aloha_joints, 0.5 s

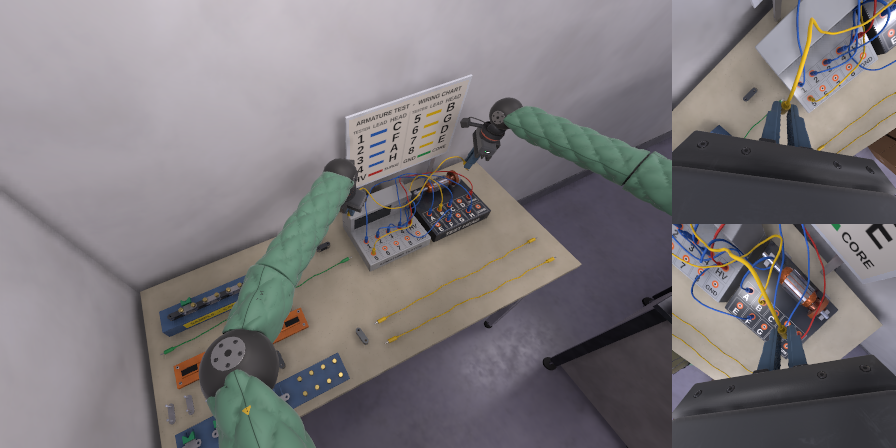R joints 64 57 -68 66 87 -74 -44, 908 -629 1045, 15 18 -97, 75 -66 -1, 10. L joints 79 4 -92 58 83 -68 -5, 959 -180 1048, 11 -20 -97, -86 -51 0, 10. Torso joints 892. Base. Camera 439 153 1867, 50 -27 -82, -53 -85 -4
[1.376, 0.075, -1.598, 1.008, 1.446, -1.192, -0.091, 0.09, 1.121, 1.001, -1.182, 1.150, 1.515, -1.297, -0.769, 0.10, 0.892, 0.000, 0.000, 0.000]

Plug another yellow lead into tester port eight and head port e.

[1.303, 0.043, -1.618, 1.110, 1.194, -0.867, 0.298, 0.00, 0.962, 1.075, -1.116, 1.335, 1.593, -0.931, -0.552, 0.00, 0.893, 0.000, 0.000, 0.000]
